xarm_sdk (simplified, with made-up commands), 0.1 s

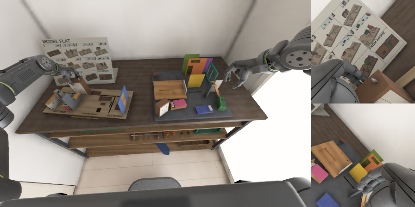R 442 -310 293, 0 0 -100, 98 17 0, 29, tips 13 19 105, 20 60 105, 6 60 105, -8 34 56, -18 33 50. L 681 445 132, 1 2 -100, -99 12 -1, 45, tips 12 -10 104, 20 -68 106, 5 -68 105, -9 -36 50, -19 -34 44. Base. Camera 128 -4 588, 61 -3 -79, -6 -100 0
right.set_servo_cartesian([442.3, -309.7, 293.2, -179.8, 0.1, 100.0])
right.set_gripper_position(307)
right.move_thumb(13.0, 18.5, 104.7)
right.move_index(20.2, 60.4, 105.5)
right.move_middle(5.6, 60.0, 105.3)
right.move_ring(-8.0, 33.6, 55.6)
right.move_little(-17.6, 32.8, 49.7)
left.set_servo_cartesian([681.4, 445.2, 131.7, -179.4, 1.3, -97.0])
left.set_gripper_position(474)
left.move_thumb(11.9, -10.3, 104.4)
left.move_index(20.1, -67.8, 105.5)
left.move_middle(4.8, -67.9, 105.5)
left.move_ring(-8.6, -35.6, 49.7)
left.move_little(-18.5, -34.4, 44.4)
base.move(0.0, 0.0, 0.0)

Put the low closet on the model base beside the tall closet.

right.set_servo_cartesian([442.2, -309.7, 293.2, -179.8, 0.1, 100.0])
right.move_thumb(13.2, 19.0, 104.7)
right.move_index(20.2, 59.7, 105.5)
right.move_middle(5.5, 59.6, 105.3)
right.move_ring(-8.0, 33.6, 55.8)
right.move_little(-17.4, 32.8, 49.7)
left.set_servo_cartesian([681.8, 445.6, 132.8, -179.4, 1.4, -97.0])
left.set_gripper_position(483)
left.move_thumb(12.7, -9.9, 104.4)
left.move_index(20.1, -68.3, 105.5)
left.move_middle(4.8, -67.6, 105.4)
left.move_ring(-8.6, -33.6, 53.7)
left.move_little(-17.5, -33.4, 49.4)
